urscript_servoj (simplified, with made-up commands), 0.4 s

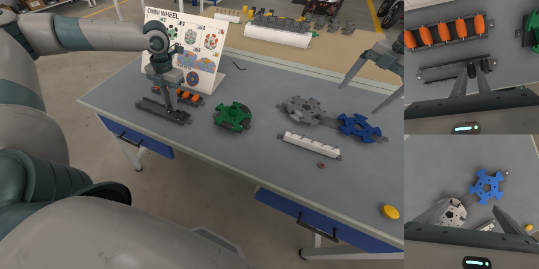R joints 101 25 -101 57 -79 90 -106, 777 -252 137, 0 0 -100, -70 -72 0, 128. L joints 102 65 -107 118 93 -82 49, 513 371 55, 0 -2 -100, -4 -100 2, 25. Torso joints 607. Base. Camera 122 35 524, 54 27 -80, 45 -89 0
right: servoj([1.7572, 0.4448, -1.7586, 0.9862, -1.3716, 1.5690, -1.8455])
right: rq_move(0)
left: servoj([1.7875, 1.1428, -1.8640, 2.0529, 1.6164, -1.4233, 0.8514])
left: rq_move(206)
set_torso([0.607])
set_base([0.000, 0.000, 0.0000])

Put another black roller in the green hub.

right: servoj([1.7576, 0.4440, -1.7585, 0.9839, -1.3713, 1.5700, -1.8468])
left: servoj([1.7941, 0.9671, -1.7889, 1.8556, 1.8371, -1.4182, 0.4572])
left: rq_move(255)
set_base([0.000, 0.000, -0.0003])
